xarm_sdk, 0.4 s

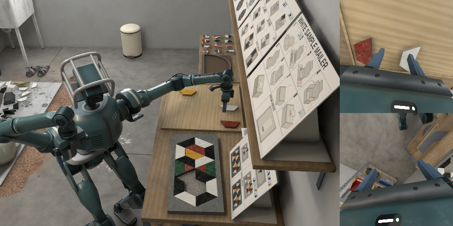R 320 -266 1161, 0 0 -100, 0 100 0, 110. L 329 683 909, -1 0 -100, -60 80 0, 63. Base. Camera 1299 -648 2130, -58 53 -61, 69 72 -3
right.set_servo_cartesian([320.1, -266.0, 1160.7, 179.9, 0.0, -180.0])
right.set_gripper_position(850)
left.set_servo_cartesian([328.7, 682.8, 909.2, 179.9, -0.5, -143.1])
left.set_gripper_position(491)
base.move(0.0, 0.0, 0.0)

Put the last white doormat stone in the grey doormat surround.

right.set_servo_cartesian([320.2, -266.0, 1160.7, 180.0, 0.0, -180.0])
left.set_servo_cartesian([324.1, 735.9, 892.1, 179.4, -0.5, -140.8])
